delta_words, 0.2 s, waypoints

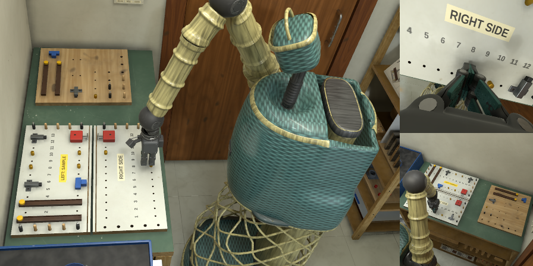R 2 1423 1186, 1 100 1, -13 -1 99, 0. Base. Camera 1472, 10 72 69, 99 -14 0

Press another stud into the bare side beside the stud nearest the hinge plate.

R left 2 up 17 away 3 tipleft 1 open 1 B500500500
